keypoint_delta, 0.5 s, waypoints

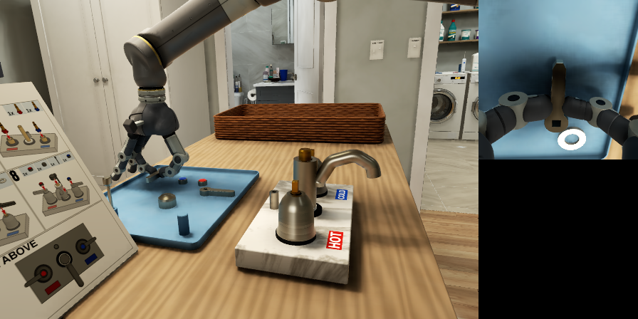R -207 249 759, -5 100 2, -94 -6 35, 9, tips 0 -18 157, 30 102 174, 0 14 160, -30 98 175. Base. Camera 1117, -1 28 96, 100 5 0

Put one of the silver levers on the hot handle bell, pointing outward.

R499486500495498502511500496t500506498i500506496m500491496r500497502 B499500500
